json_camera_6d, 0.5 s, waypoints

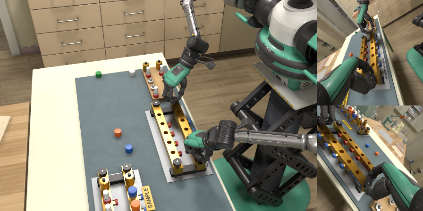R 64 -26 1373, 1 76 65, -83 36 -42, 20, tips 14 29 124, 24 63 125, 6 64 125, -10 42 56, -22 42 51. L 134 164 1150, 0 76 65, 56 54 -63, 19, tips 15 -29 124, 25 -64 125, 5 -63 125, -10 -43 56, -22 -42 51. Base. Camera 945, 0 -76 -65
{"right": {"position": [0.064, -0.026, 1.373], "rotation": [0.554, 0.539, -0.635, -0.833, 0.364, -0.417], "gripper": 0.020, "thumb": [0.014, 0.029, 0.124], "index": [0.024, 0.063, 0.125], "middle": [0.006, 0.064, 0.125], "ring": [-0.010, 0.042, 0.056], "little": [-0.022, 0.042, 0.051]}, "left": {"position": [0.134, 0.164, 1.150], "rotation": [0.829, -0.365, 0.423, 0.559, 0.537, -0.631], "gripper": 0.019, "thumb": [0.015, -0.029, 0.124], "index": [0.025, -0.064, 0.125], "middle": [0.005, -0.063, 0.125], "ring": [-0.010, -0.043, 0.056], "little": [-0.022, -0.042, 0.051]}, "base": [0.000, 0.000, 0.000]}

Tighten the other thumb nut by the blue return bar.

{"right": {"position": [0.063, -0.025, 1.371], "rotation": [-0.532, 0.552, -0.642, -0.847, -0.342, 0.407], "gripper": 0.005, "thumb": [0.017, 0.040, 0.121], "index": [0.023, 0.059, 0.123], "middle": [0.006, 0.060, 0.123], "ring": [-0.010, 0.043, 0.056], "little": [-0.021, 0.042, 0.051]}, "left": {"position": [0.134, 0.163, 1.151], "rotation": [0.850, 0.342, -0.401, -0.527, 0.557, -0.642], "gripper": 0.004, "thumb": [0.014, -0.040, 0.121], "index": [0.023, -0.058, 0.124], "middle": [0.005, -0.058, 0.124], "ring": [-0.010, -0.043, 0.056], "little": [-0.021, -0.041, 0.052]}, "base": [0.000, 0.000, 0.000]}
